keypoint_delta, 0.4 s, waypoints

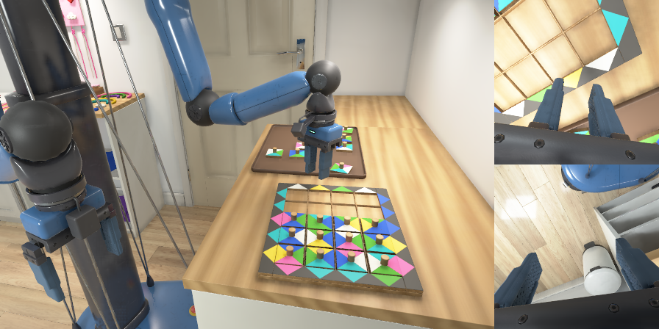R -266 346 373, 0 100 0, 49 0 87, 94. L 154 366 698, -1 100 0, -60 -1 80, 33. Base. Camera 430, -2 44 90, 100 5 0

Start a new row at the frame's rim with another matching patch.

R500500500 L568501622497500499504500504 B500500500
